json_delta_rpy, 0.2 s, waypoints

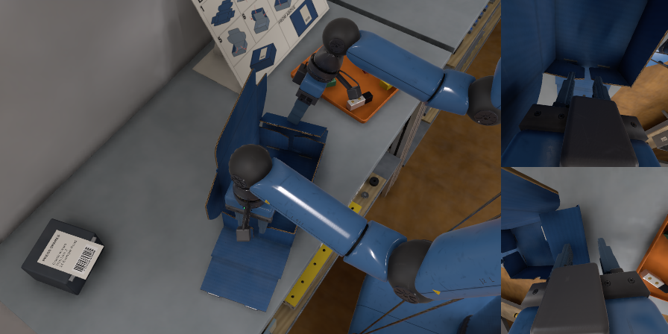R 531 -178 897, 29 23 -93, 3 -97 -23, 50. L 524 122 880, 2 0 -100, -100 -4 -2, 36. Base. Camera 323 530 1818, 23 -48 -85, -92 -38 -4

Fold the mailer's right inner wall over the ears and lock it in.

{"right": {"position": {"x": 3.6, "y": 62.4, "z": -23.3}, "rotation": {"roll": 6.8, "pitch": -1.8, "yaw": -0.3}}, "left": {"position": {"x": -0.1, "y": -0.1, "z": -8.3}, "rotation": {"roll": 0.0, "pitch": 1.2, "yaw": -0.2}, "grip": 0.40}}
